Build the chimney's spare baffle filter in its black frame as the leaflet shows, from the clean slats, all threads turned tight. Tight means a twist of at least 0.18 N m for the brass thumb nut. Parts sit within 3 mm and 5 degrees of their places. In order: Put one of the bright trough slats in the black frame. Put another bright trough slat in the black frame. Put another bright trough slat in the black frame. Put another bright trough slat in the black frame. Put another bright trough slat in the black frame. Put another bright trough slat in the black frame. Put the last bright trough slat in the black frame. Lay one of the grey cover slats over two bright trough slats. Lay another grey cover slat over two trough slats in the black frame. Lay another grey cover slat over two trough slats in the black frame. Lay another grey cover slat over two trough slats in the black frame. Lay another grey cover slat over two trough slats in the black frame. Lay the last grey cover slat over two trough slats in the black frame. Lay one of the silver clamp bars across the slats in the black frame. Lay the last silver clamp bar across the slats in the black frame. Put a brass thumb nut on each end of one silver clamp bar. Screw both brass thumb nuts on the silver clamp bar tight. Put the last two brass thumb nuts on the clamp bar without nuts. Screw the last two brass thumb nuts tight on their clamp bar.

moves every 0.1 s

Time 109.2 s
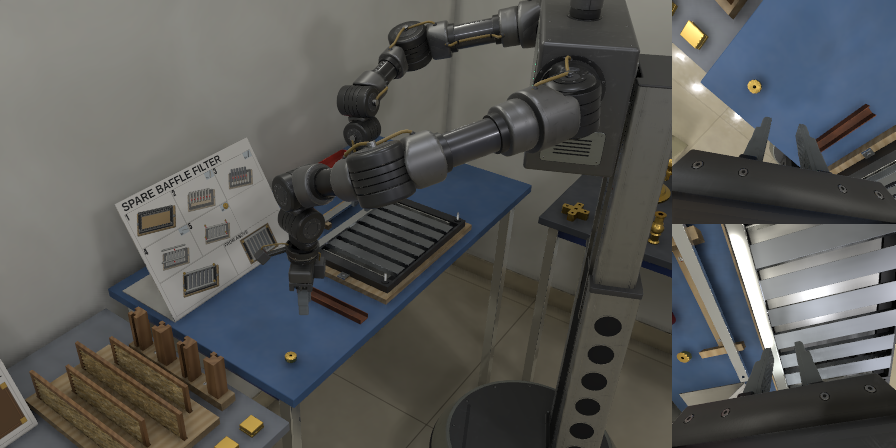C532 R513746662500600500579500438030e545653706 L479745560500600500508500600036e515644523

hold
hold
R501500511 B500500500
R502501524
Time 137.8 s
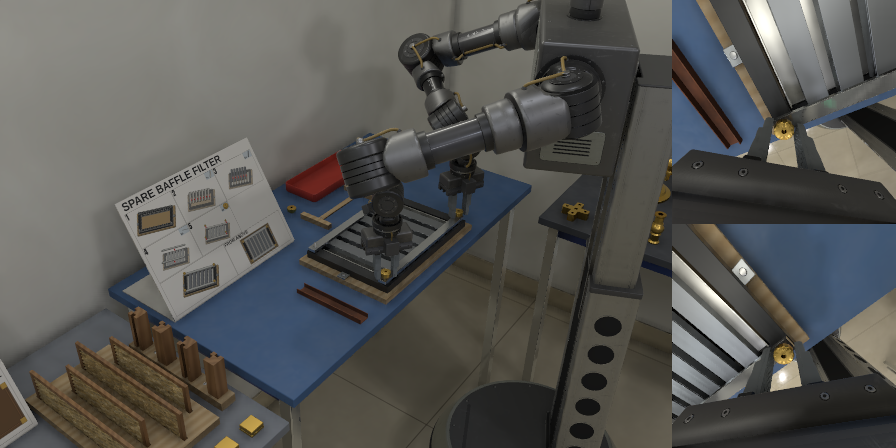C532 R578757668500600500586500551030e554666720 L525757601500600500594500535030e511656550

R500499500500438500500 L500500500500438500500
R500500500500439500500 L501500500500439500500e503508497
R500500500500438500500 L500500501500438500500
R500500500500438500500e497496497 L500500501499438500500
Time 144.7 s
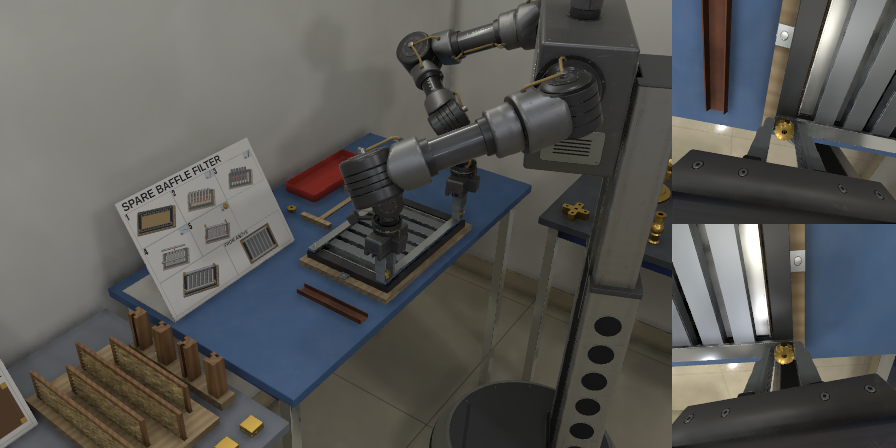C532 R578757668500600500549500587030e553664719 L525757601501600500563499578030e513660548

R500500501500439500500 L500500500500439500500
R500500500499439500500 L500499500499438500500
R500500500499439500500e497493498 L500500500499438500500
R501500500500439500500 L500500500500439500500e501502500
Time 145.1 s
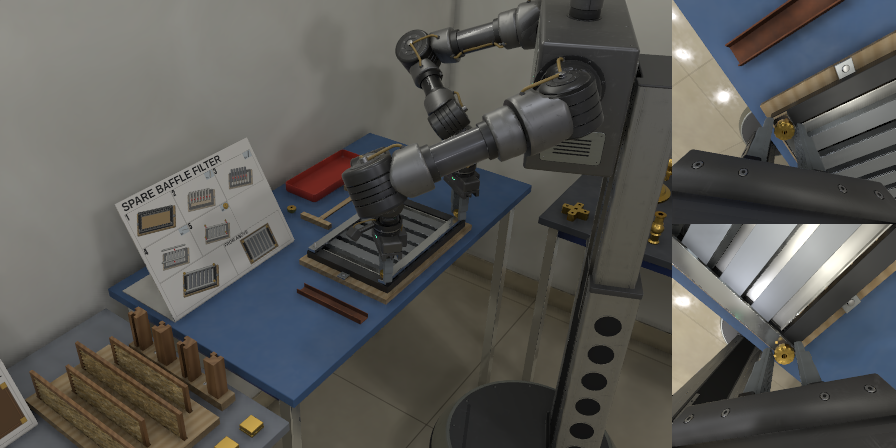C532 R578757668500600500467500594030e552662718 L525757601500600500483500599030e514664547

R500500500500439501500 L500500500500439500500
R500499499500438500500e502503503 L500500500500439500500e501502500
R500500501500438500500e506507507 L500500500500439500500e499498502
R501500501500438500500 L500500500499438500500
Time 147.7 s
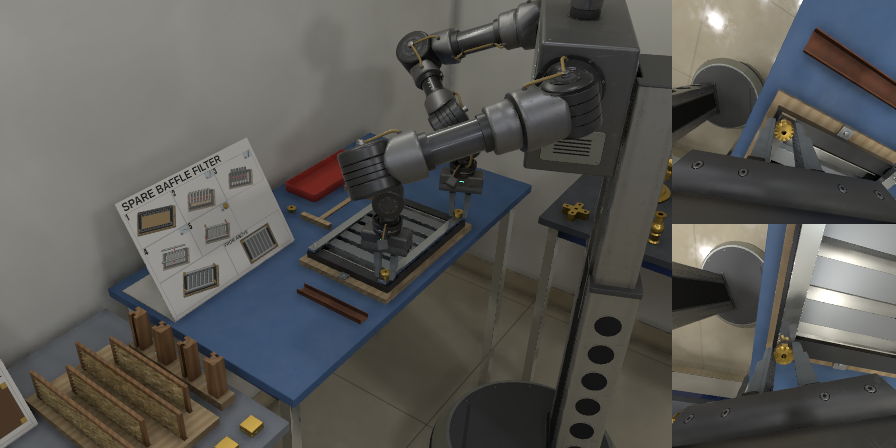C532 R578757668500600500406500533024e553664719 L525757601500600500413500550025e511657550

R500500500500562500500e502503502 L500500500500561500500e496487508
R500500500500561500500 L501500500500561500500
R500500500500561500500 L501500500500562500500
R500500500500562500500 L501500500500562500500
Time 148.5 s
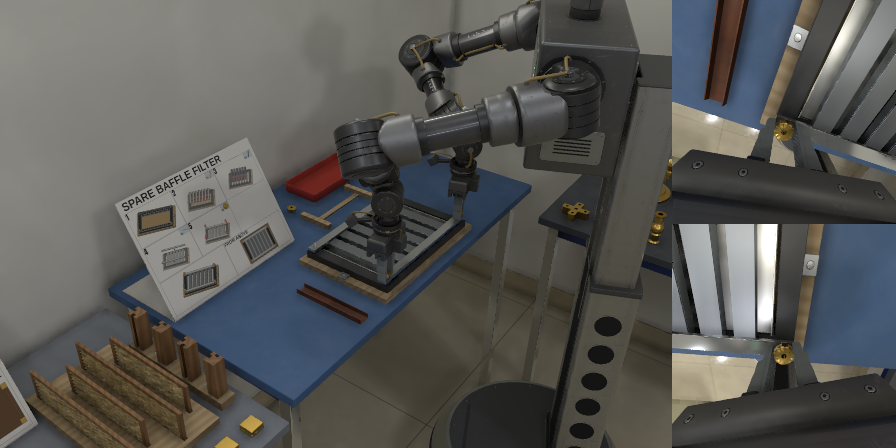C532 R578757668500600500545500590024e555667720 L525757601500600500559500581025e509649556

R500500500500562500500 L501500499500562500500e501503499
R500500500500562500500 L500500499500562500500
R500500500500562500500e498497500 L500500499500562500500e500502498
R500500500500562500500e495492497 L500500499500562500500
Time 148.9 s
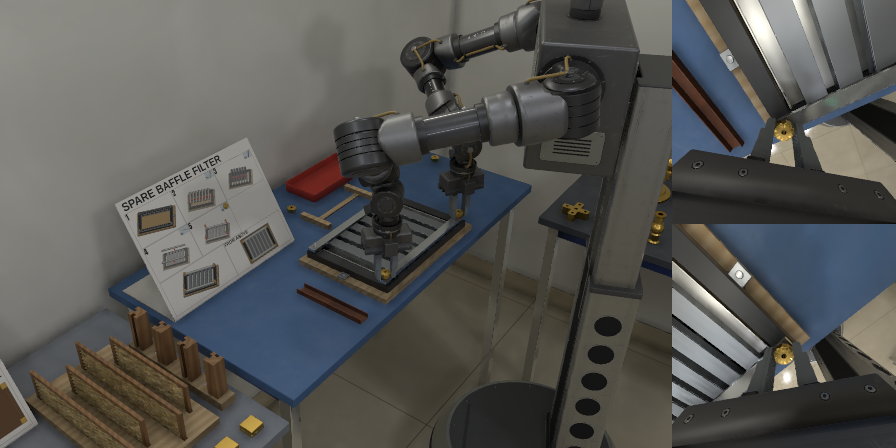C532 R578757668500600500597500526024e556668721 L525757601500600500600500509025e509649556

R500500500500561500500 L500500499500561500500e501504496
R500500500500561500500 L500500499500561500500
R500500500500562500500e502503502 L500500499500562500500e500502497
R500500500500561500500 L500500499500562500500e500500499
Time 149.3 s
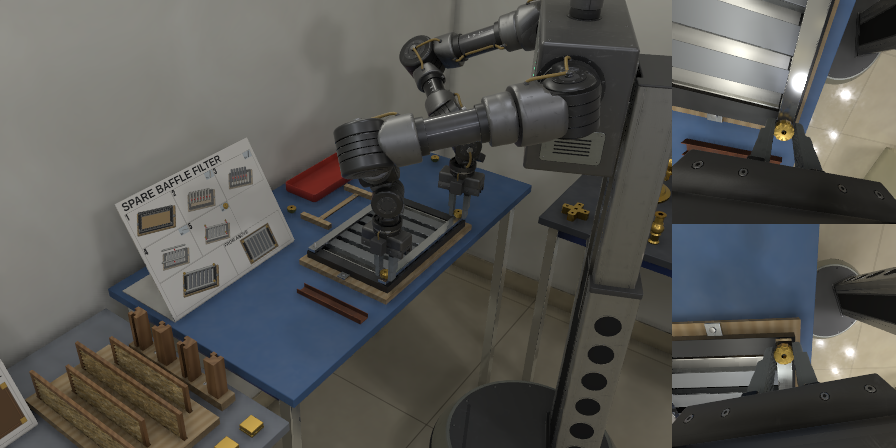C532 R578757668500600500583500445024e555667721 L525757601500600500573500431025e509649556

R500500500500558500510 L500500499500558500510
R500500500500538500505 L500500499500538500505
R501500500500516500500 L500500499500516500500
hold
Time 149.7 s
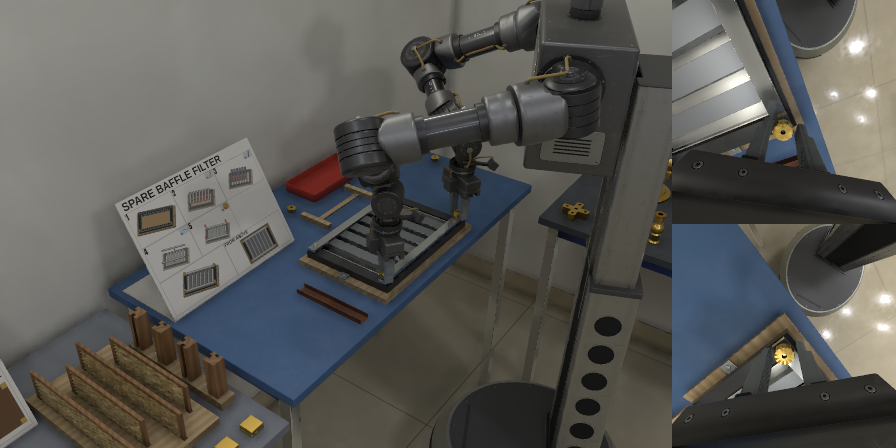C532 R578757668500600500542500409030e556668722 L525757601500600500526500403030e509648556

hold
hold
hold
hold
R500500500500477500500 L500500500500476500500
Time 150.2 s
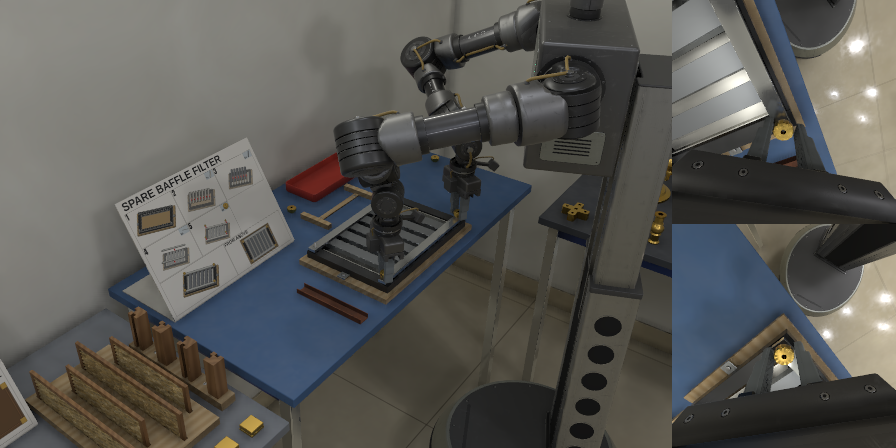C532 R578757668500600500544500410029e556668721 L525757601500600500527500404030e509648556

R500500500500453500500 L500500500500453500500
R500500500500439500500e496494497 L500500500500439500500
R500499499500438500500 L500500500500438500500
R500499500500438500500 L500500500500438500500
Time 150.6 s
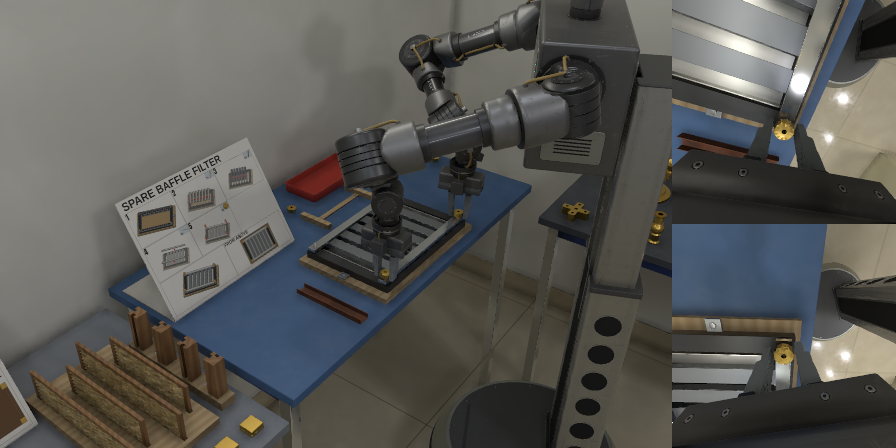C532 R578757668500600500595500469029e555667720 L525757601500600500589500453030e510653553

R500500500500439500500 L501500500500439500500
R500500500500438500500e497495498 L501500501500438500500e502510495
R500500500500439500500 L500500500500439500500
R500500500500438500500 L499500500500439500500
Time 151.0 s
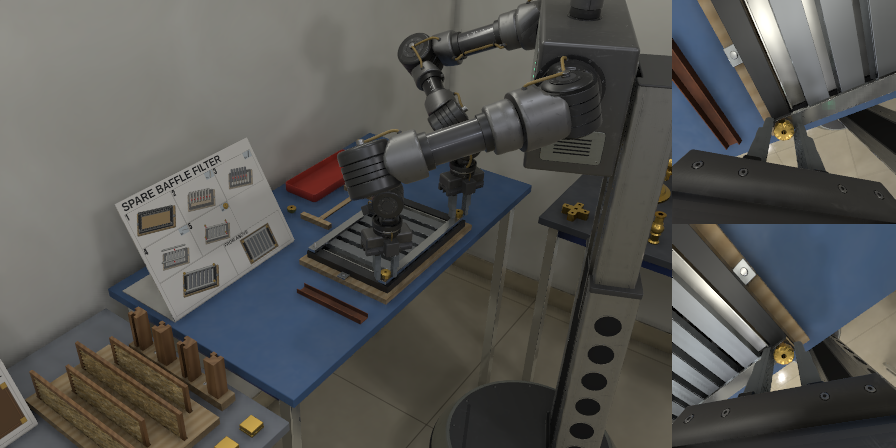C532 R578757668500600500586500551029e554665720 L525757601500600500594500535030e512657550

R500500500500439500500e497496498 L500500500500439500500
R500500500500438500500 L501500500499438500500
R501500500500438500500 L501500500499438500500
R500500500500439500500e497495497 L500500500500439500500
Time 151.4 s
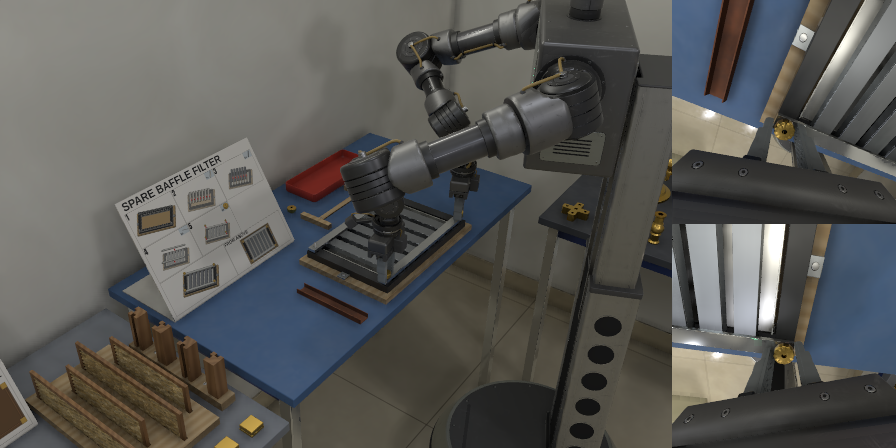C532 R579757668500600500518500598029e553664719 L525757601500600500535500594030e513662548

R500500500500438500500 L500500500500438500500
R500500500500439500500 L500500500500439500500e502505498
R501500500500439500500 L500500500500439500500e499499502
R500499500499438500500 L500499500499438500500
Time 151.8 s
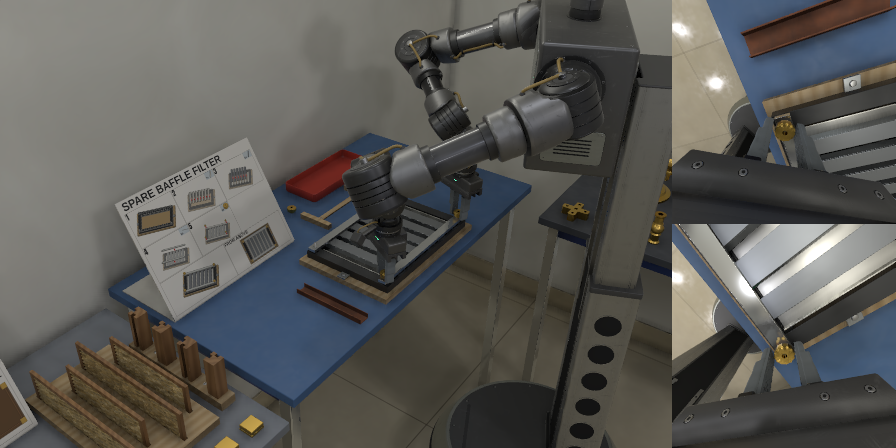C532 R578757668500600500439500579029e551662717 L525757601500600500453500589030e514664546

R500500500499439500500e504504505 L500499501499439500500e499498502
R500500501500439500500 L501500500500439500500e499498502
R500500500500438500500 L500500500500438500500
R500500500500438500500 L500500500500438500500e500499500
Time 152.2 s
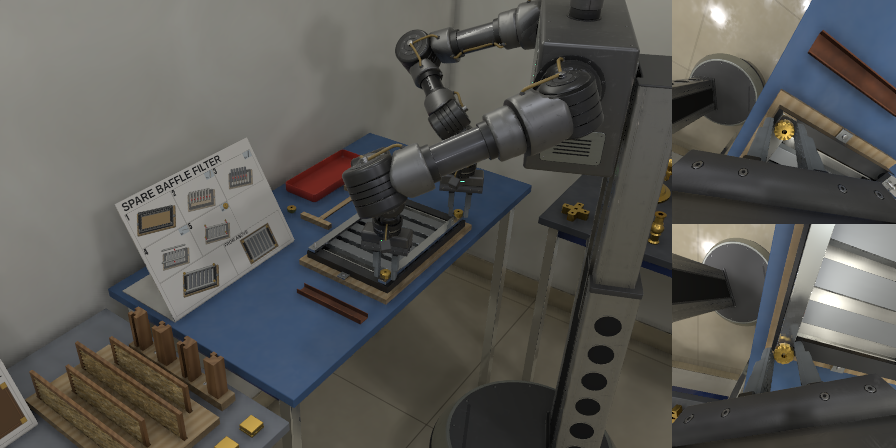C532 R578757668500600500401500517029e552662718 L525757601500600500406500534030e514664546

R500500499500439500500 L500500499500439500500e499497501
R500500500500439500500 L500500500500439500500
R500500501500438500500e503505503 L501501500500438500500e500500500
R500500500500438500500 L500500500500438500500
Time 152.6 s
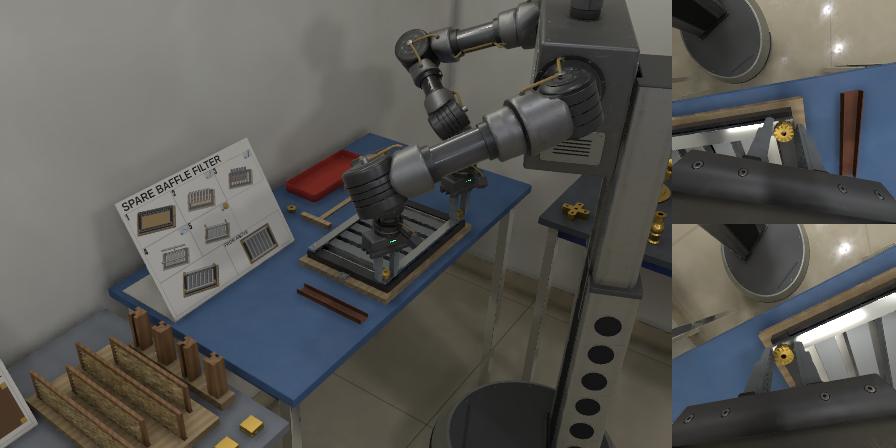C532 R578757668500600500429500430029e552662718 L525757601500600500418500443030e514664547

R501500500500443500471 L499499501500443500470e501502499
R500500500500462500500 L500500500500462499500
R500499500500484500500 L500500499500484500500
R500500500
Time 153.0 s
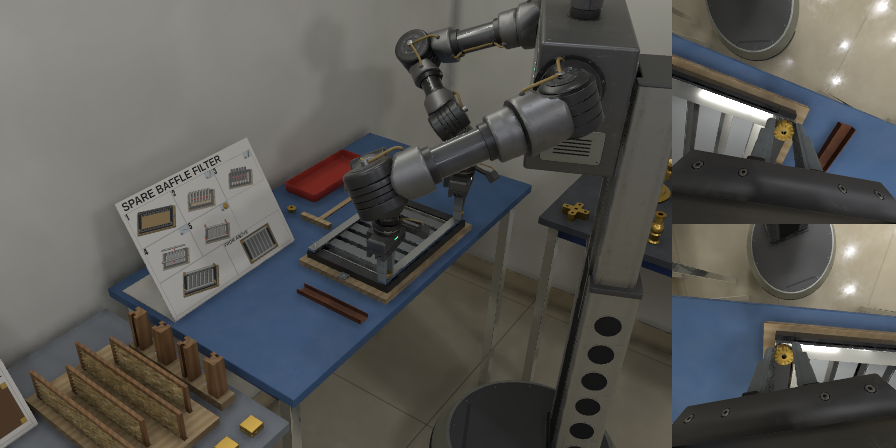C532 R578757668500600500466500406023e552662718 L525757601500600500450500413025e515665546

hold
hold
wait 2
R500500500500522500500 L500500500500524500500
R500500500500544500500 L500500500500547500500
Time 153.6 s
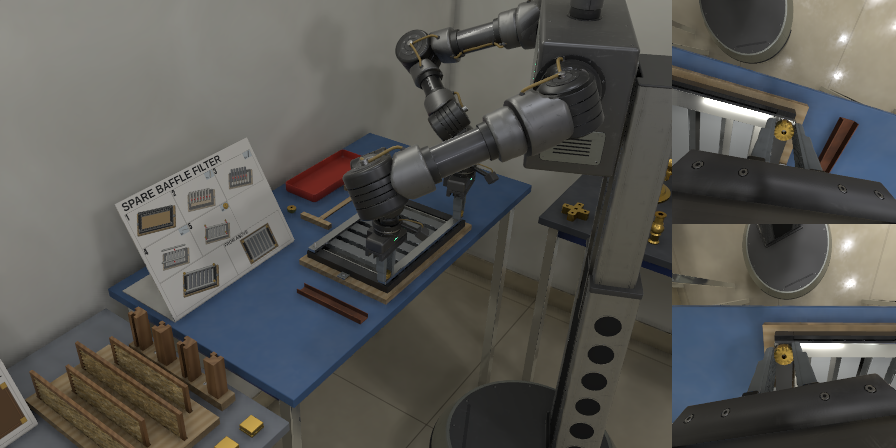C532 R578757668500600500449500414023e552662718 L525757601500600500434500425025e515664546

R500500500500557500500 L500500500500561500500e495489505
R500500500500557500500 L500500499500561500500
R500500500500557500500 L500500499500561500500
R500500500500558500500 L500500499500562500500e495488506
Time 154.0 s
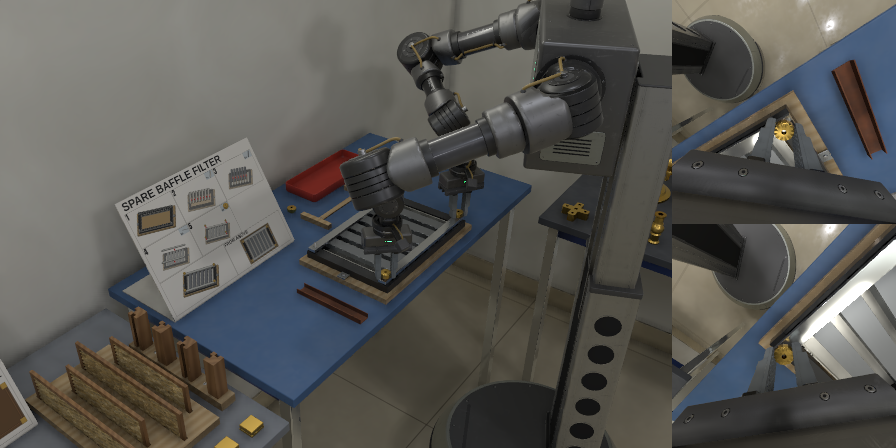C532 R578757668500600500403500475023e553664719 L525757601500600500400500498025e513661548

R500500500500558500500 L500500499500562500500
R500500500500558500500 L500500499500562500500
R500500500500557500500 L500500499500561500500
R501500500500558500500 L500500499500562500500e496488507
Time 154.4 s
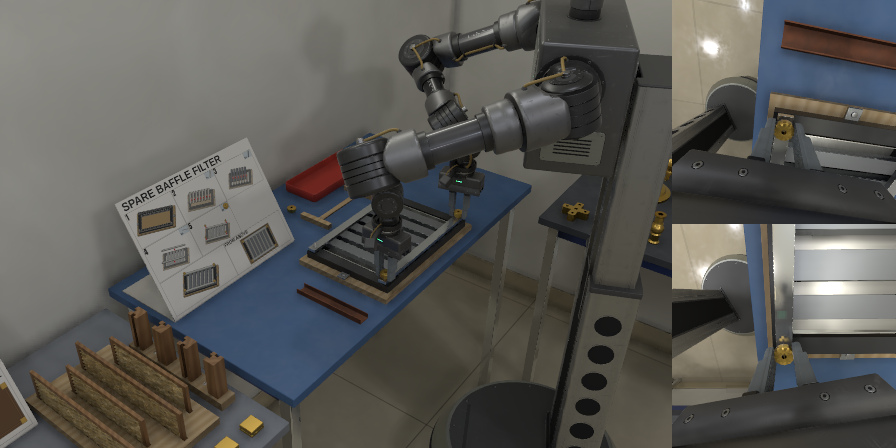C532 R578757668500600500414500552023e555667720 L525757601501600500433500574025e511656550

R501500500500558500500 L500500499500561500500
R501500500500558500500 L500500499500562501500e496486510
R501500500500557500500 L500500499500561501500
R501500500500557500500e501501502 L500500499500561500500
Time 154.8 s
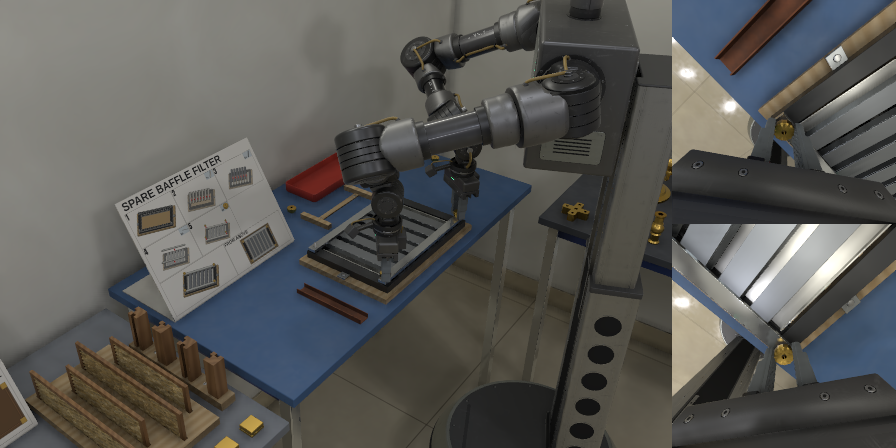C532 R578757668500600500477500597023e556668721 L525757601500600500511500599025e510651554

R501500500500558500500e496495498 L500500499500562500500
R501500500500557500500e494492496 L500500499500562500500e499497502
R501500500500557500500 L500500499500561500500
R501500500500558500500 L500500499500562500500e501504497
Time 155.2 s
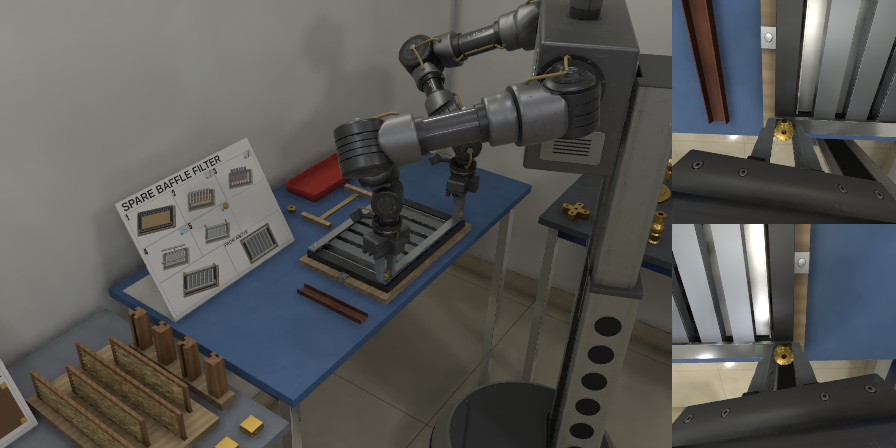C532 R578757668500600500553500585023e555667720 L525757601500600500582500558025e509649556

R501500500500558500500 L500500499500561500500
R501500500500559500500e502502502 L500500499500562500500e500504496
R501500500500558500500 L500500499500562500500
R501500500500554500500 L500500499500558500500e500500500
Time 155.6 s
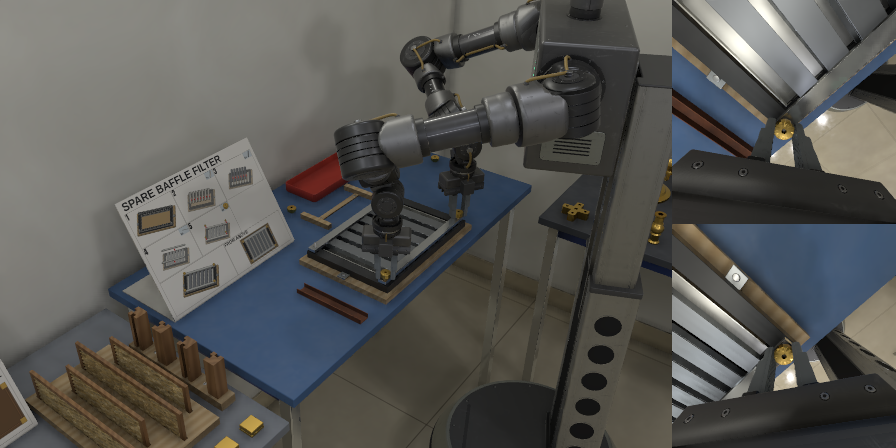C532 R578757668500600500598500522023e556668721 L525757601500600500597500477024e509650555

R501500499500536500500 L500500501501539500500
R500500499500515500500 L501500501500516500500
hold
L501500501500501500500
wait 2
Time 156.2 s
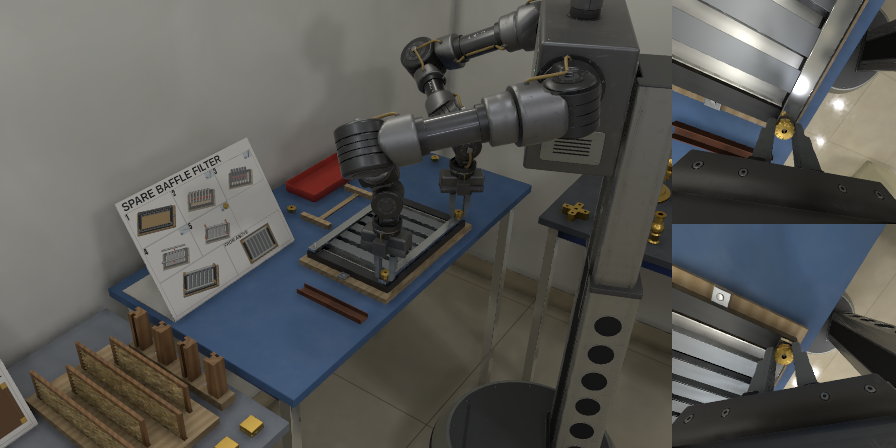C532 R578757668500600500600500500023e556669721 L525757601500600500589500455023e509649556

R500500499500514500500e495494497 L501500501501514500500
R500500499500526500500e493490495 L501500501501525500500e499501499
R500500499500522500500 L501500501500522500500
R500500499500511500500
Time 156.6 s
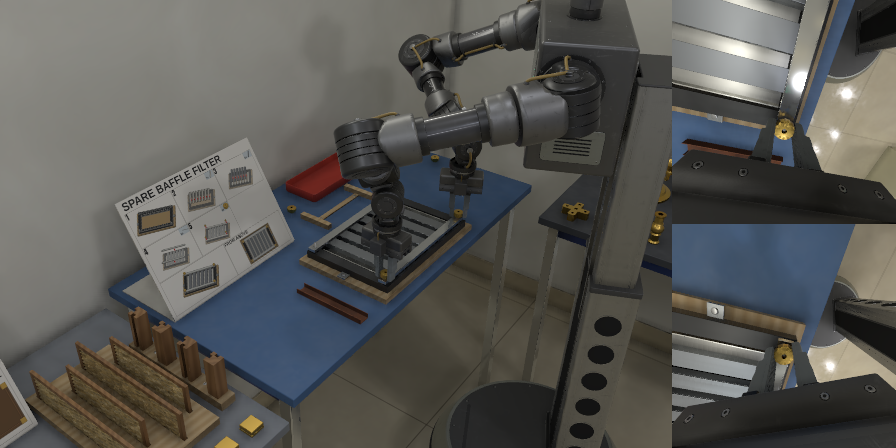C532 R578757668500600500598500478023e554666720 L525757601500600500577500437023e509649556

hold
hold
R500500500499502500510 L501500500500501499510
hold
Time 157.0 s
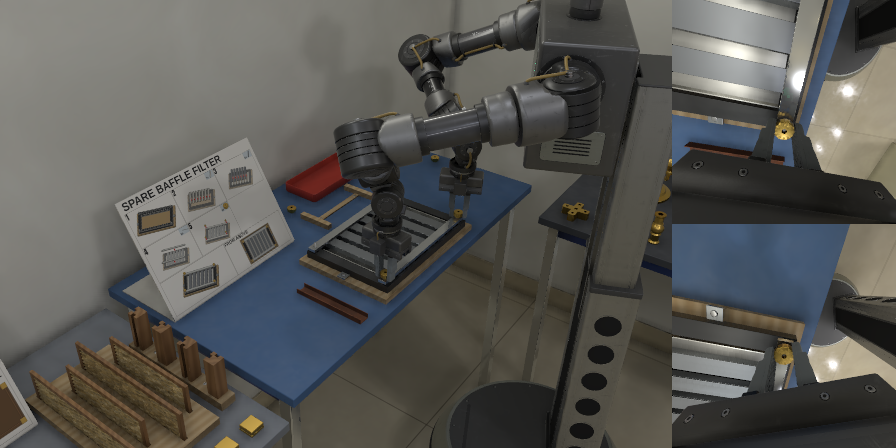C532 R578757668500600500597500476027e554666720 L525757601500600500576500435023e509649556

hold
L501500501500501500500
R500498500500499500500 L500498500500500500500
R500488500500496500500 L500488500500496500500
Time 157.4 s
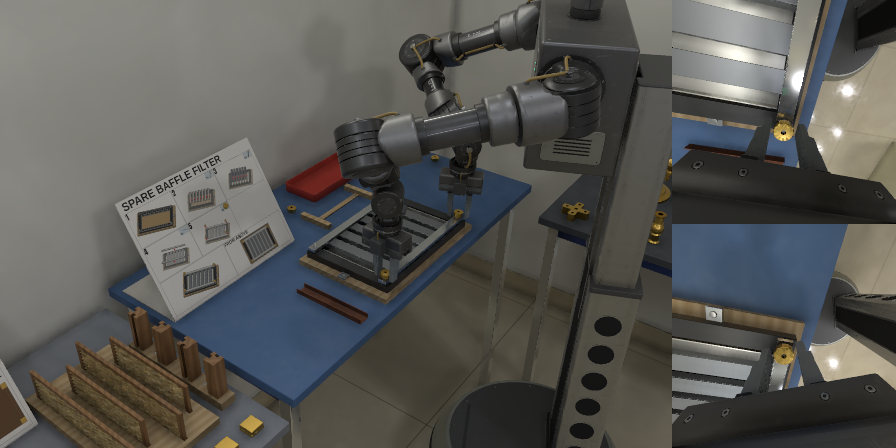C532 R578757668500600500597500476033e555666721 L525757601500600500576500435033e509649556

R499478502500492500500 L497477499500489500500
R495474508500486501500 L489473498500480500500
R489478517501478500500 L478477497500471500500
R479486530501468500500 L464485495500462500500
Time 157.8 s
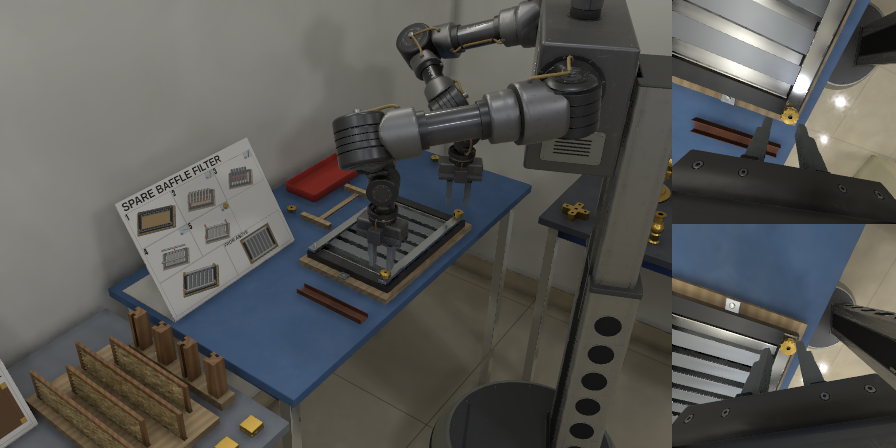C532 R576748671500600500600500494033e553658723 L521748600500600500590500456033e508643552

R472494540500459500500e520476550 L455492495500458500500
R469498546500453500500 L459496495500466500500
R468497547500451500500 L470497497500477500500
R469497546500453500500 L484498498
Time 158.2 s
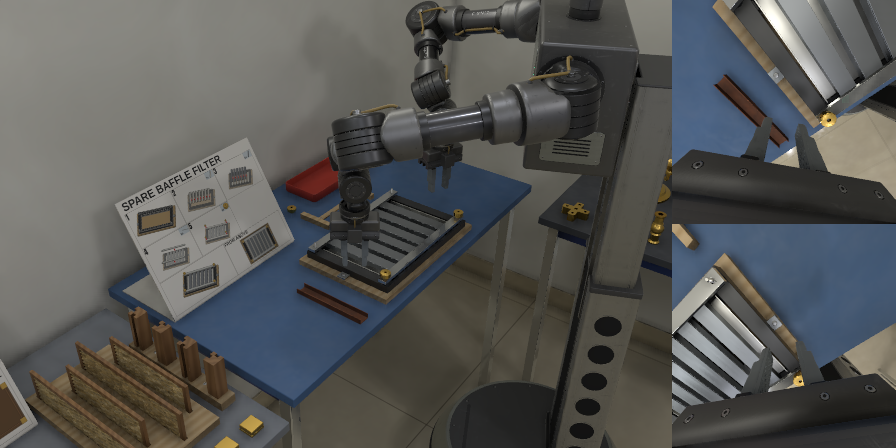C532 R565747688500600500586500552033e562649742 L506746599501600500600499501033e508642548

R470497545500458500500 L494499498500496501500
R476497536500469500500
R482498526500481500500 L500500500500500500500
R490499513500491501500e505493506 L500500500
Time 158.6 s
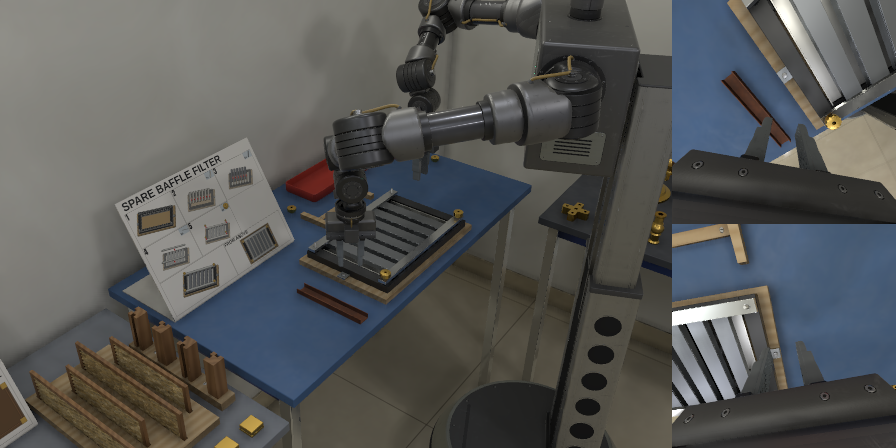C532 R555745703500600500555500584033e570644752 L504745598500600500600500504033e508642548

R496500505
hold
R501500500500500500500
hold
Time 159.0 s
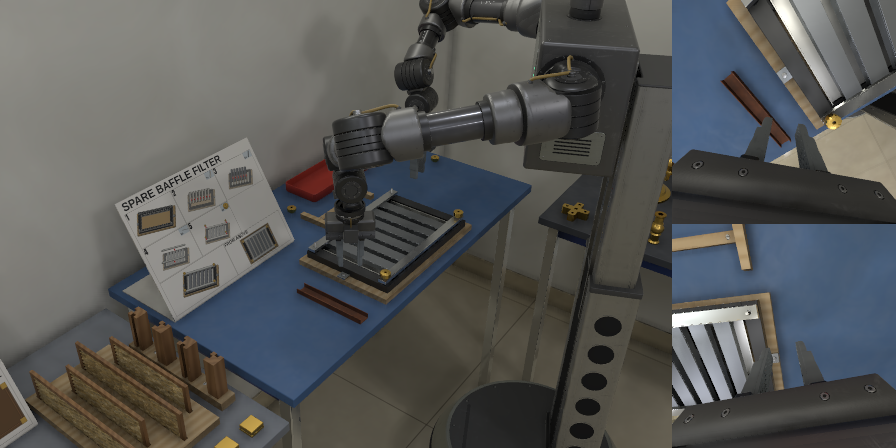C532 R554745704500600500552500585033e570643753 L504745598500600500600500504033e508641548

hold
B502500497
B506500487
B513500472
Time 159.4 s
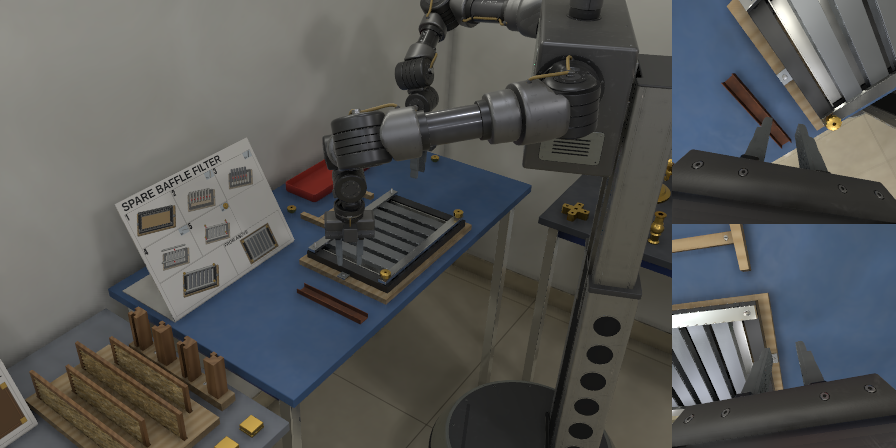C532 R554745705500600500554500584033e571643754 L503745600500600501600500503033e507641550

L499501502 B519499457
R499501503 B525499444
L499501504 B530498435
R501501502 B534498428
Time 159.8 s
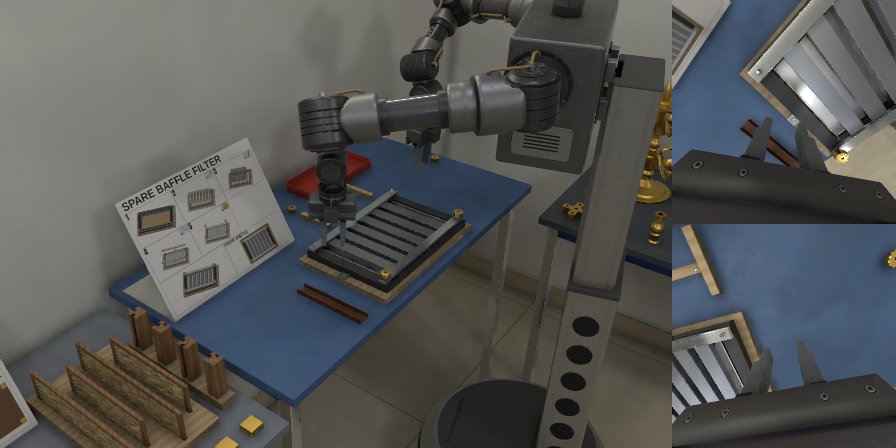C532 R559745720500600500566500575033e583643765 L493746623500600500599500488033e489642573

L500499502 B535498424
R501500500 B535498425
B534498427
B531498433
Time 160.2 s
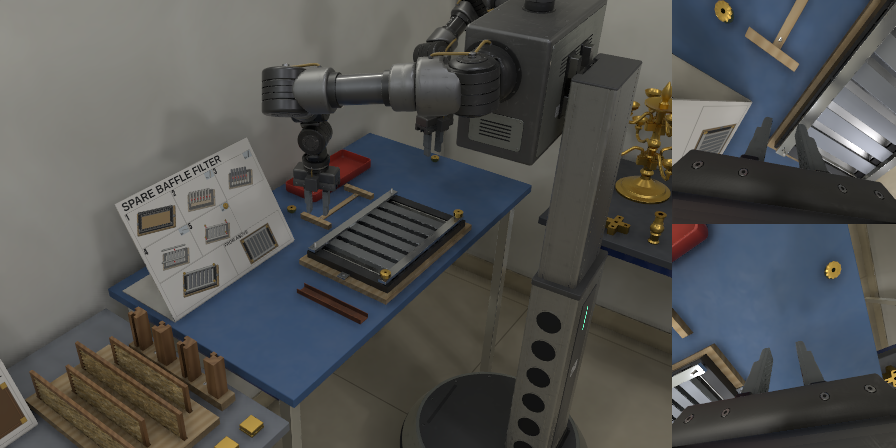C532 R570745739500600500580500560033e603643778 L484745660501600500594500466033e469641611

B526498442
B521499454
L501499497 B515499469
R500499497 B508499484
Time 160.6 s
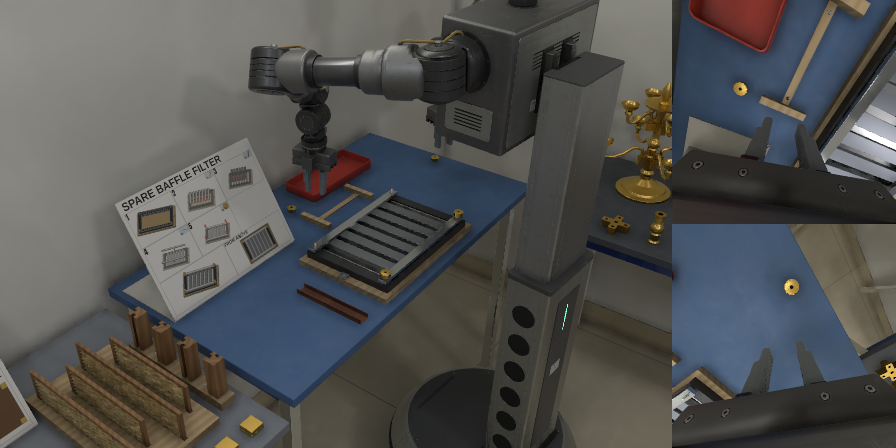C532 R579746750500600500588500548033e617643784 L483746683501600500589499454033e461641637

R499499497
L499500497
L500500498
hold
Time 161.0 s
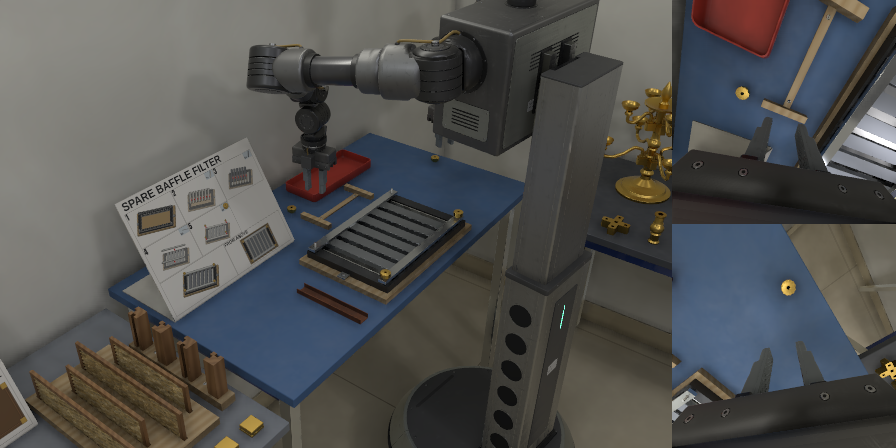C532 R579745750500600500588500547033e618643784 L482745684501600500588500453033e461642638

R500500501
hold
hold
hold
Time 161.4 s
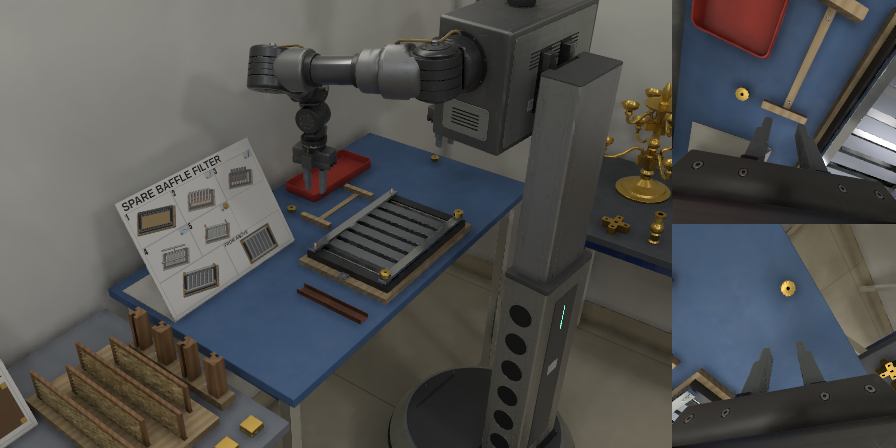C532 R579746750500600500588500547033e618643784 L483746684501600500588500453033e461642638

R498500510500494500500 L492501505500486500500 B500500500
R496503524500487500500 L484502511500471500500
R493508540500475500500 L480502515500458500500
R492514547500467500500 L480502514500453500500
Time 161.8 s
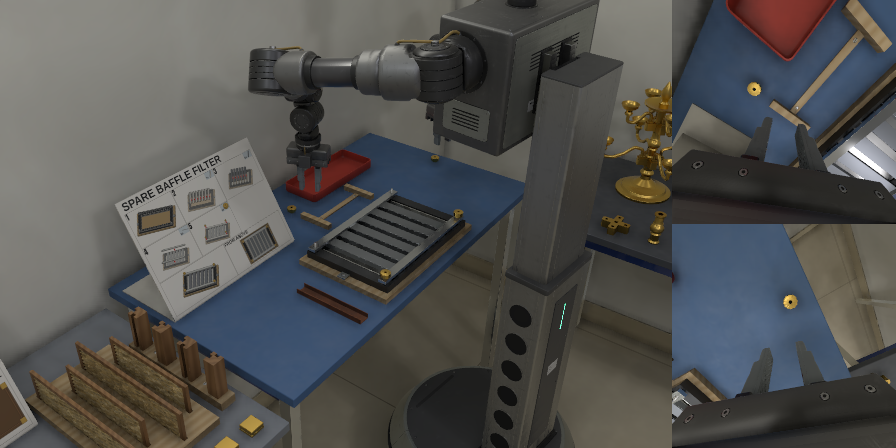C532 R578747758500600500579500561033e620642785 L478746687501600500599499484033e461644639

R493524542500471500500 L481503513500450500500
R495533529500481500500 L482504512500450501500
R497533514500491500500 L483508512500450501500
R499527505e491516495 L483511512500452500500
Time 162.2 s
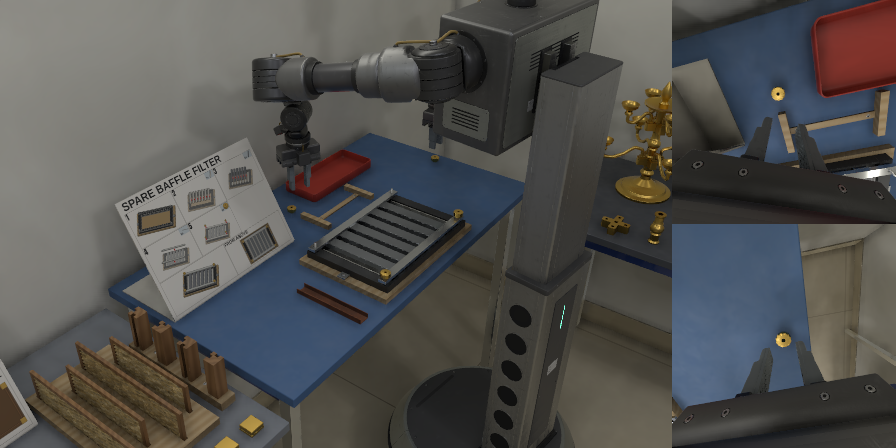C532 R576758771501600499558500582033e619647784 L470748693500600500586500550033e463649640

R500516500 L483521511500460500500
R500506499501500501500 L485530510500471500500
L491532506500485501500
L496526502500494501500
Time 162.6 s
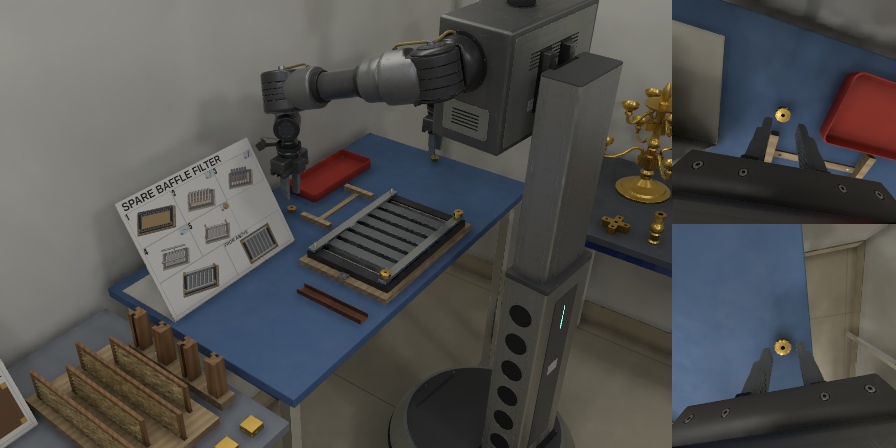C532 R575762771500600500557500582033e618649783 L465758696501600500558500582033e468658644

L499515501
L500506500
hold
hold
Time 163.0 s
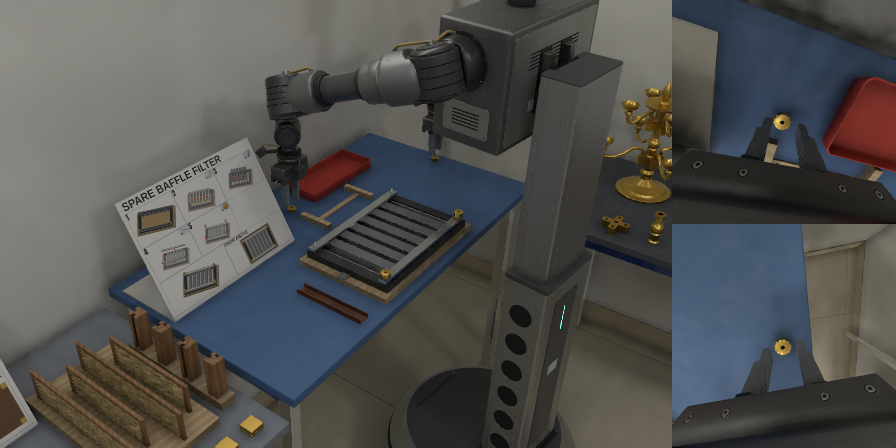C532 R575762771500600500557500582033e618649783 L465762697500600500557500582033e469660645

R501506498 L500505498500501500500
R501511496 L501511497
R501516497 L501516497
R500516499 L501516499
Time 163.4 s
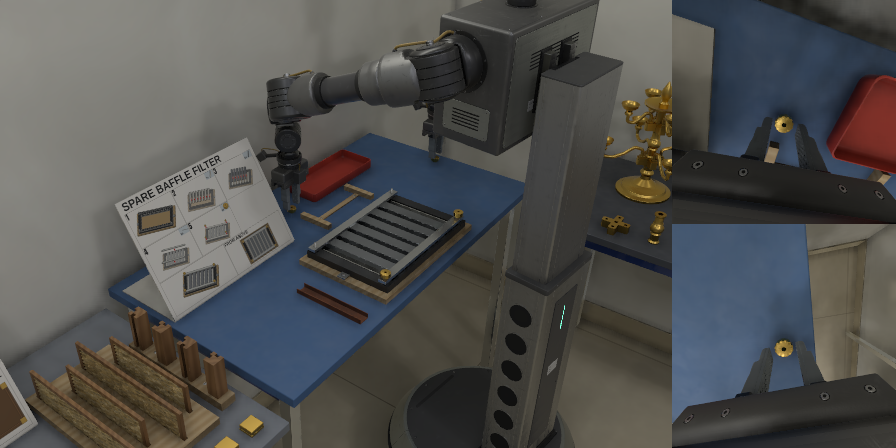C532 R576765770500600500557500582033e617652782 L465766696500600500557500582033e470662645

R501513500 L500513500
R500507500 L500507500
R500503499500500500500 L500502500
hold
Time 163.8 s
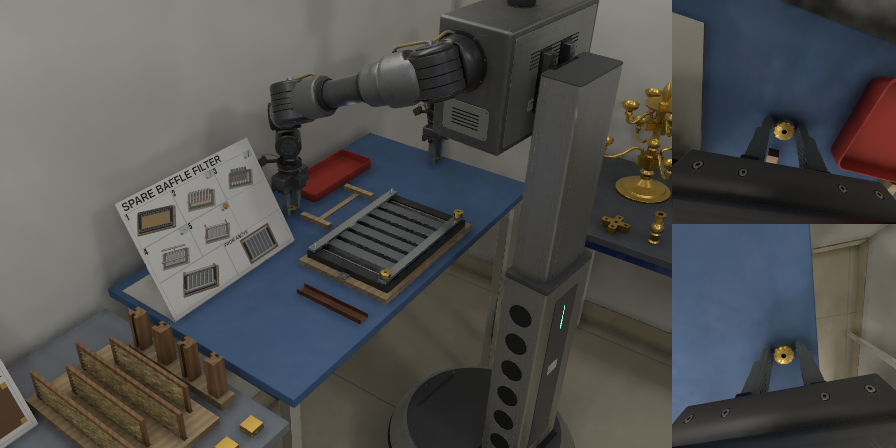C532 R576769770500600500557500582033e617655781 L465769696500600500557500582033e472665646

hold
R500499500500500500467 L500500500500500500467
hold
hold
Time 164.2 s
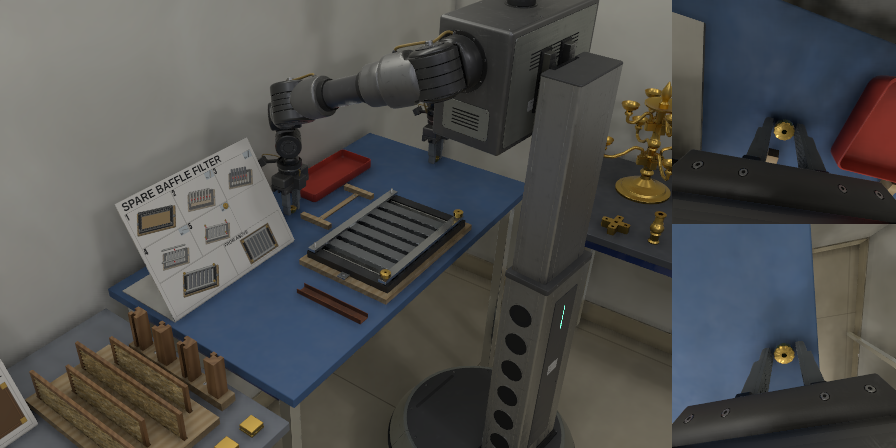C532 R576769770500600500557500582026e617655781 L465769696500600500557500582025e472665646

hold
R500500500
hold
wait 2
R500489500 L500489500
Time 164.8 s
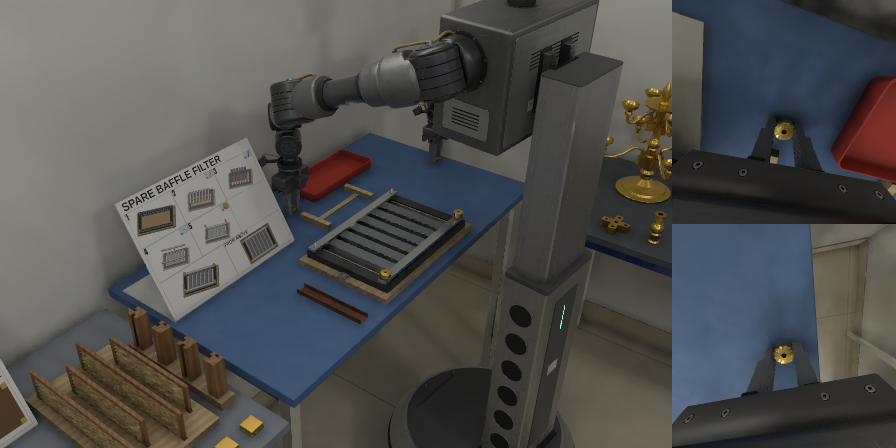C532 R576769770500600500557500582025e617655781 L465769696500600500557500582024e472665646

R500476499500499500500 L501477499
R497460496500497500500 L502461496
R494453489500492500500 L506454490e479468481
R486457475500481500500 L514457479
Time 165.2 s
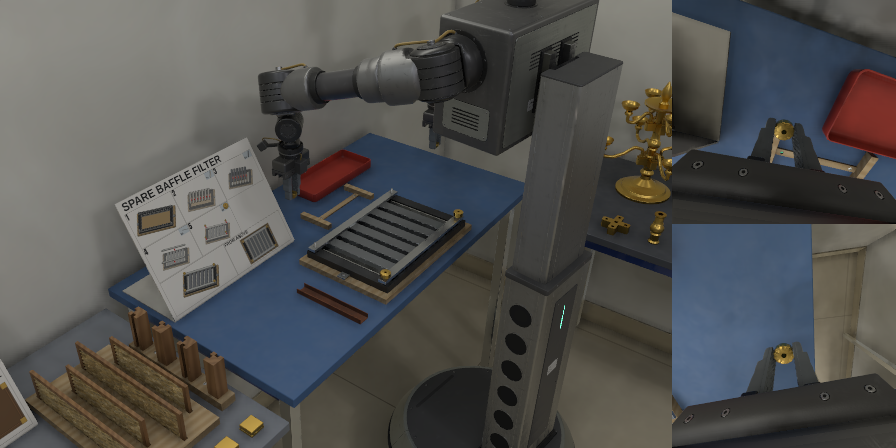C532 R574754768499600500551500586024e619646784 L466754694499600500557500582024e466656641

R480469462500469499500e469478495 L522468467500499499500
R474483453500459499500e455486488 L527483457500491499500
R471493451500453499500 L528493454500481499500
R472499451500450499500 L524500457499468499500
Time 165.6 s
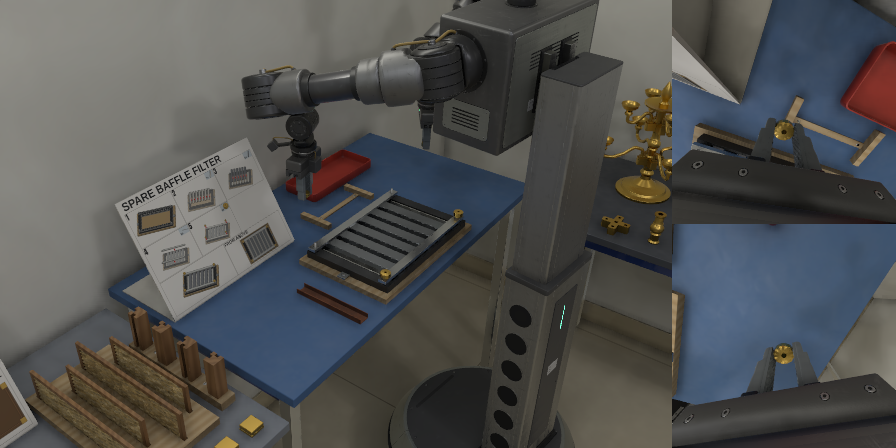C532 R565747752500600500505500600024e604639780 L475747680500600501547500588024e459652627

R474500454499450500500 L518500464499459499500e494504473
R475500456499450500500 L514500469499453500500e494499478
R476500458499451500500 L511500472500452500500e495499478
R476500456500450500500 L508500473500451500500
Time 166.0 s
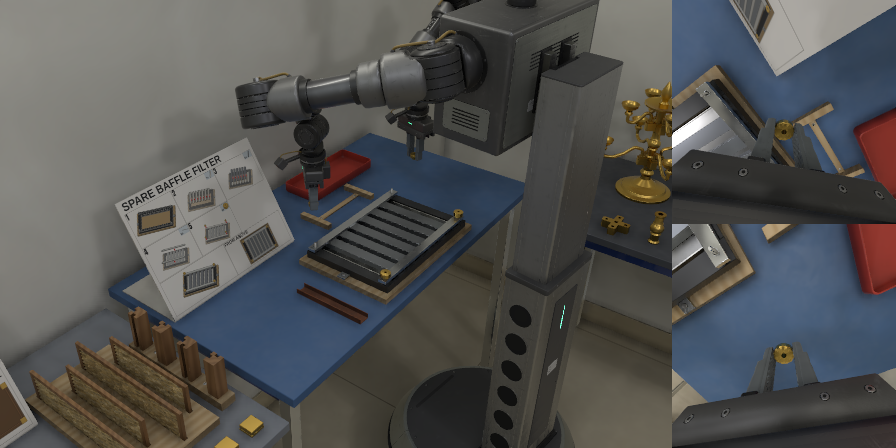C532 R554748732501600500433500574024e585639771 L482747665499600500481499598024e456653617

R475499455500451501500 L505500474500451499500
R473500452500450500500 L504501474500451499500
R472500451500452500500e463506462 L503501474500452500500e497498479
R472502451500456500500 L502500474500452500500e497492481
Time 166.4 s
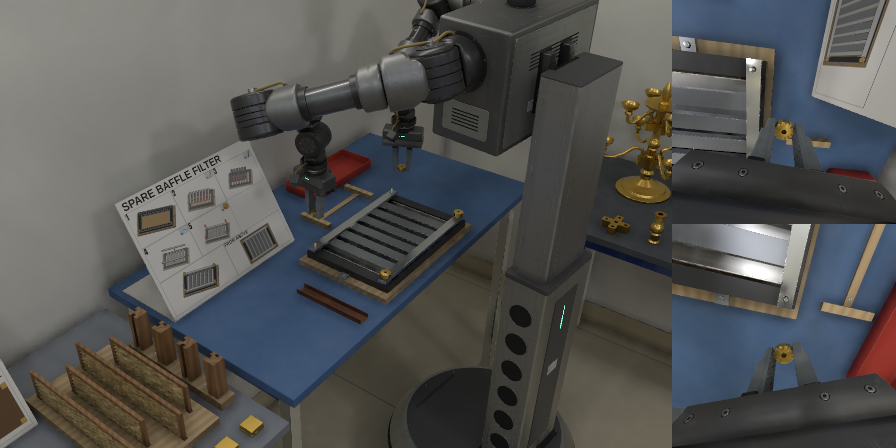C532 R543748713500600500401500516024e569640756 L483748655500600501424499565024e456655607

R475505455499464500500 L501499475500452500500e498495479
R482510468499476501500e481514471 L501499474500451499500e499498474
R490514481500487501500e494522486 L500501471499451499500
R497510493500495501500e500517495 L500503468500452500500
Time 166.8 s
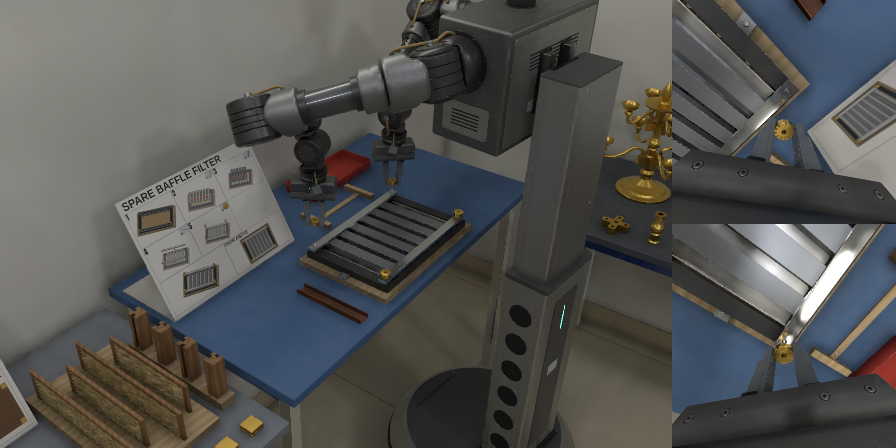C532 R536752702500600500401500486024e561645745 L483748644500600500400500504024e455653598

R499504499500498500500e501507499 L500505468500455500500
R500500501 L500510474500466500500
L500513484500479500500
L500511493500490500500
